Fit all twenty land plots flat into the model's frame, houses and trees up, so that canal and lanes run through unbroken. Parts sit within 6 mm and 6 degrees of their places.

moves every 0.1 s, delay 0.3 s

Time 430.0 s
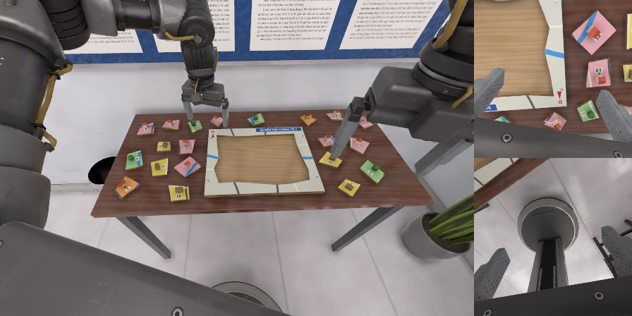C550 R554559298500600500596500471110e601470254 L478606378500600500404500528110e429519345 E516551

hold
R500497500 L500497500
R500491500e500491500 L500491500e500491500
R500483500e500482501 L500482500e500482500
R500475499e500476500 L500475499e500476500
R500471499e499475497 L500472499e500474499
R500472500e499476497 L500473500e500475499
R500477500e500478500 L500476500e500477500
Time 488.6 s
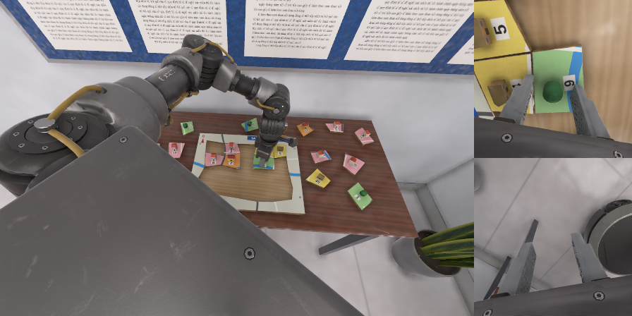C557 R652649220500600500431500428044e644548168 L529670359500600500457500410045e477571370 E540557

L446480509500495500500
L438492510500494500500
L433499510500494500500
L434500510499495500500
L434500510499495501500
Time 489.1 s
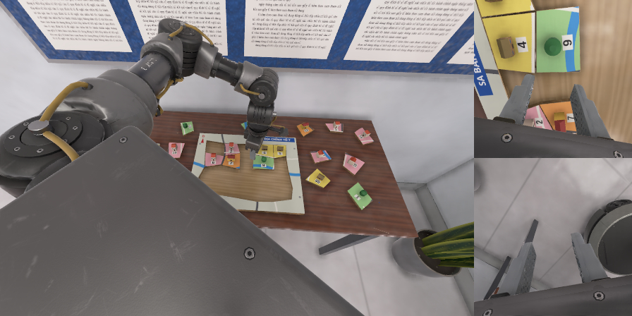C557 R652649220500600500431500428044e644548168 L509659362500600501463501407045e456563374 E540557

L434500510500494501500e438490488
L434500510500494500500
L434500511500495500500
L433500511500495500500
L434500510500494500500
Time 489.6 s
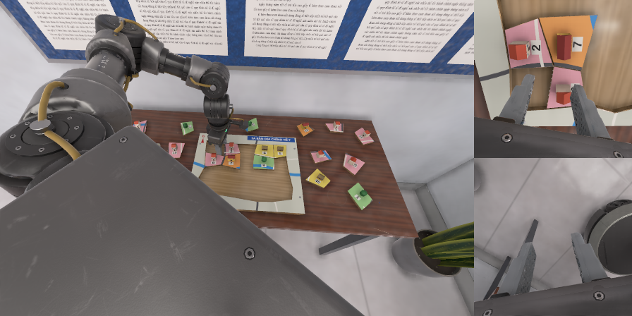C557 R652649220500600500431500428044e644548168 L477658368500600500472500404045e424559370 E540557

L434500510500494500500
L435500510500494500500
L434500511500495500500
L435500511500495500500
L442500509500495501500
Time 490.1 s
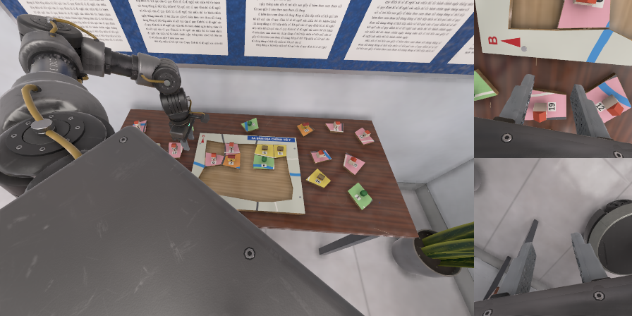C557 R652649220500600500431500428044e644548168 L447659373500600500481500402045e396555355 E540557

L452500507500496501500
L467499506500497500500
L480499503
L491500502
hold
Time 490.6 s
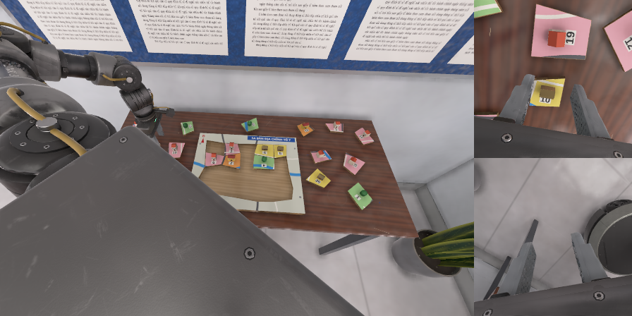C557 R652649220500600500431500428044e644548168 L418659378500600500489500401045e383551344 E540557

L500500500
hold
hold
L496510500
L493521500501499501500
L492530500
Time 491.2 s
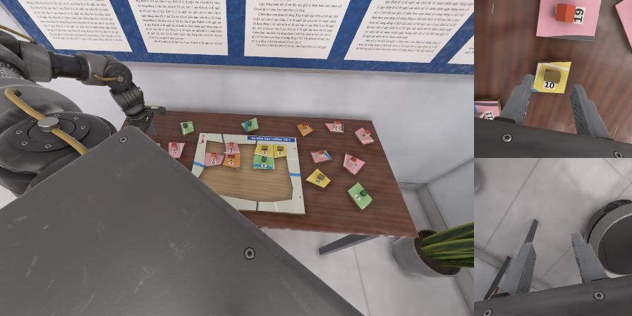C557 R652649220500600500431500428044e644548168 L415658378500600500489500401045e382551343 E540557

L494531500
L497525500
L499516500
L500507500
hold
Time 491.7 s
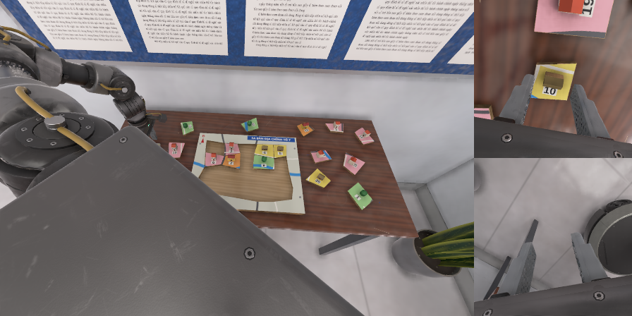C557 R652649220500600500431500428044e644548168 L413671378499600500490500400045e387554347 E540557

hold
L500500500500500500472
hold
hold
hold
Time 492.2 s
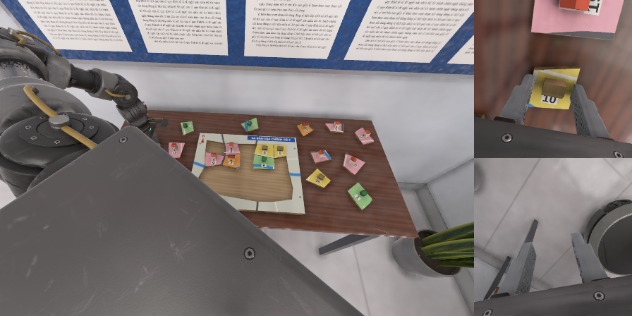C557 R652649220500600500431500428044e644548168 L413673378499600501490501400045e388555348 E540557

hold
hold
L500500500500500500492
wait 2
L500489500
L502476499
L510462498500495499500
L522456496500490499500
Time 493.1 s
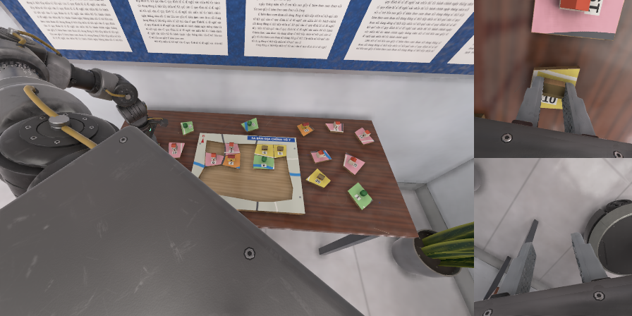C557 R652649220500600500431500428044e644548168 L413672378499600501490501400024e387555347 E540557

L541467494499484500500
L558483492499480501500
L569495492499478500500
L571499492500477500500e539509536
L569500491500477500500e545506537
